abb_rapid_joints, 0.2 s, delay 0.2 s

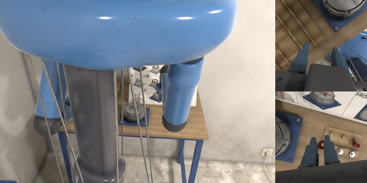R joints -23 6 98 1 -85 158, 508 -25 120, 30 16 -94, 69 -71 10, 17. L joints 0 -37 138 0 -80 -29, 286 215 144, 34 0 -94, -45 -88 -17, 50. Torso joints 830. Base. Camera -590 -348 920, 76 33 -56, 41 -91 1
T_ROB_R: MoveAbsJ [-23.3,6.3,98.0,1.5,-84.8,158.2], vmax, fine, tool0;
T_ROB_R: g_MoveTo 16.6;
T_ROB_L: MoveAbsJ [-0.4,-37.2,137.6,-0.1,-80.5,-28.5], vmax, fine, tool0;
T_ROB_L: g_MoveTo 49.7;
Set_torso [830.1];
Set_base [0.0,0.0,0.0];

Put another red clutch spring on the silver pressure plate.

T_ROB_R: MoveAbsJ [-35.7,6.3,100.5,2.3,-87.9,159.6], vmax, fine, tool0;
T_ROB_R: g_MoveTo 0.2;
T_ROB_L: MoveAbsJ [-0.3,-37.2,137.6,-0.1,-80.5,-28.6], vmax, fine, tool0;
Set_base [0.1,0.0,0.0];
